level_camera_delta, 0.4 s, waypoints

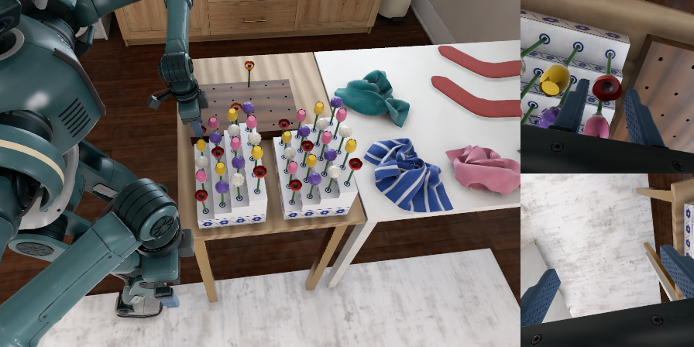R -129 627 223, 0 100 0, -12 0 99, 110. L -143 786 680, 14 99 1, -13 1 99, 39. Base. Camera 945, 3 83 56, 100 -3 0

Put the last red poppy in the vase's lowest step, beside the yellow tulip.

R500500500 L495409494500500499521 B500500500
